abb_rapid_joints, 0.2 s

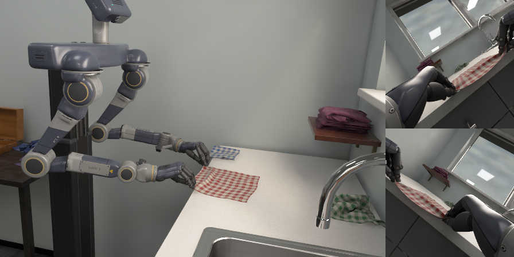R joints -14 -28 -6 108 -8 6 6, 420 -60 927, 70 26 -66, 62 21 75, 0, tips 16 46 123, 22 54 127, 3 48 125, -12 47 122, -28 49 109. L joints 13 -29 2 109 97 -36 -100, 420 158 927, 70 -27 -67, -63 22 -75, 0, tips 16 -45 125, 22 -54 127, 3 -45 125, -12 -42 120, -28 -49 109. Torso joints 646. Base. Camera 689 -1188 1442, -23 94 -25, 97 25 5
T_ROB_R: MoveAbsJ [-13.6,-28.3,-5.8,108.1,-7.7,5.9,5.5], vmax, fine, tool0;
T_ROB_R: g_MoveTo 0.0;
T_ROB_R: Set_thumb [15.6,46.1,123.4];
T_ROB_R: Set_index [21.6,53.7,126.6];
T_ROB_R: Set_middle [3.3,48.1,125.2];
T_ROB_R: Set_ring [-12.5,47.1,121.8];
T_ROB_R: Set_little [-27.8,49.1,109.4];
T_ROB_L: MoveAbsJ [13.3,-29.1,2.3,108.8,97.3,-35.8,-100.1], vmax, fine, tool0;
T_ROB_L: g_MoveTo 0.0;
T_ROB_L: Set_thumb [16.1,-45.2,125.0];
T_ROB_L: Set_index [22.5,-53.9,126.7];
T_ROB_L: Set_middle [3.1,-44.7,124.6];
T_ROB_L: Set_ring [-11.7,-42.5,119.6];
T_ROB_L: Set_little [-28.0,-48.8,109.1];
Set_torso [646.2];
Set_base [0.0,0.0,0.0];

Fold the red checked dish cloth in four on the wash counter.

T_ROB_R: MoveAbsJ [-15.9,-27.2,-4.3,112.3,-7.0,-1.9,6.6], vmax, fine, tool0;
T_ROB_R: Set_thumb [20.7,81.4,101.4];
T_ROB_R: Set_index [18.7,27.6,113.9];
T_ROB_R: Set_middle [5.3,37.1,118.4];
T_ROB_R: Set_ring [-12.5,48.0,121.8];
T_ROB_R: Set_little [-27.7,49.0,109.4];
T_ROB_L: MoveAbsJ [10.1,-28.0,3.9,112.8,86.8,-33.8,-87.0], vmax, fine, tool0;
T_ROB_L: Set_thumb [20.3,-86.5,101.6];
T_ROB_L: Set_index [17.6,-25.5,112.8];
T_ROB_L: Set_middle [4.8,-36.5,119.2];
T_ROB_L: Set_ring [-11.7,-42.4,119.6];
T_ROB_L: Set_little [-27.9,-49.6,109.1];
